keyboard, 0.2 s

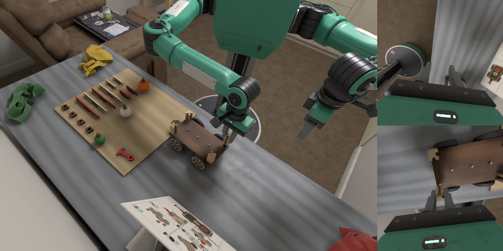R 176 613 452, 0 100 0, -75 0 66, 19. L 378 494 400, -2 100 0, -66 -1 -75, 46. Camera 724, 5 78 63, 100 -6 0

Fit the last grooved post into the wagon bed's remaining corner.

R> a2 x19
